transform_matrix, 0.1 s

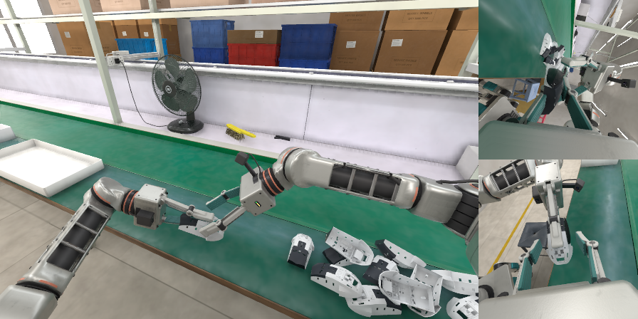R 591 -109 170, 31 73 -61, 92 -39 0, 82. L 594 -97 158, -41 -88 -24, -9 -23 97, 14. Camera 167 -31 582, 82 -30 -49, -35 -94 0
right matrix: 0.233 0.922 0.311 0.591 0.561 -0.388 0.731 -0.109 0.795 0.004 -0.607 0.170; gripper: 0.082
left matrix: 0.906 -0.087 -0.414 0.594 -0.423 -0.228 -0.877 -0.097 -0.018 0.970 -0.244 0.158; gripper: 0.014

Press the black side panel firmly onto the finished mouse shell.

right matrix: 0.231 0.922 0.311 0.597 0.557 -0.387 0.735 -0.097 0.797 0.003 -0.603 0.161
left matrix: 0.906 -0.087 -0.414 0.594 -0.423 -0.228 -0.877 -0.097 -0.018 0.970 -0.243 0.158; gripper: 0.000
